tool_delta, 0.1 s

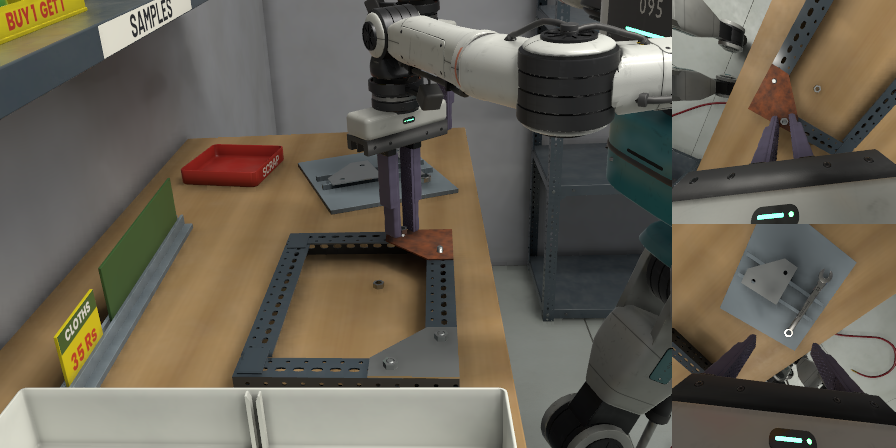R 110 369 1177, 0 100 0, 79 0 62, 102. L 59 426 937, 0 100 0, -84 0 -54, 19. Base. Camera 478, -3 41 91, 100 7 0

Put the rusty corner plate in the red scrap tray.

R500500500 L501500500500500558500
